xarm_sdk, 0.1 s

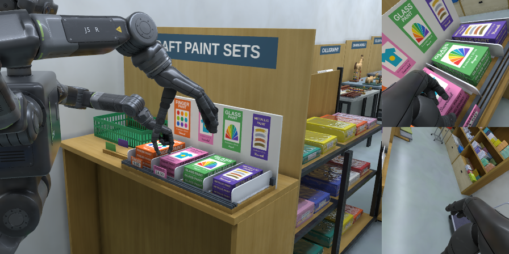R 382 -326 405, 0 0 -100, 100 0 0, 96, tips 15 -12 123, 21 106 124, 4 106 125, -13 107 122, -28 104 102. L 435 306 131, 5 -10 -99, -99 -9 -4, 15, tips 15 -26 124, 15 -68 126, 6 -43 74, -10 -40 66, -21 -39 60. Base. Camera 221 -1077 613, 22 94 -26, 97 -22 2
right.set_servo_cartesian([382.0, -326.2, 404.7, 180.0, -0.1, 90.0])
right.set_gripper_position(850)
right.move_thumb(15.0, -12.0, 123.1)
right.move_index(21.1, 105.7, 124.2)
right.move_middle(4.0, 106.3, 125.3)
right.move_ring(-12.5, 106.7, 121.6)
right.move_little(-28.1, 104.4, 102.2)
left.set_servo_cartesian([435.3, 305.9, 131.5, -177.4, -5.8, -85.0])
left.set_gripper_position(133)
left.move_thumb(15.0, -25.6, 124.4)
left.move_index(14.9, -67.9, 125.7)
left.move_middle(6.1, -43.4, 74.3)
left.move_ring(-9.5, -40.1, 65.6)
left.move_little(-21.4, -39.1, 59.8)
base.move(0.0, 0.0, 0.0)

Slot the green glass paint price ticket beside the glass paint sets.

right.set_servo_cartesian([382.2, -326.4, 404.7, 180.0, -0.1, 90.0])
right.move_thumb(14.9, -12.0, 123.1)
left.set_servo_cartesian([443.6, 310.1, 136.9, -178.9, -5.8, -101.9])
left.set_gripper_position(137)
left.move_thumb(15.1, -24.8, 124.4)
left.move_index(14.8, -67.8, 125.7)
left.move_middle(5.8, -43.5, 73.4)
left.move_ring(-9.5, -40.0, 65.2)
left.move_little(-20.8, -39.0, 59.2)
base.move(0.1, 0.0, 0.0)
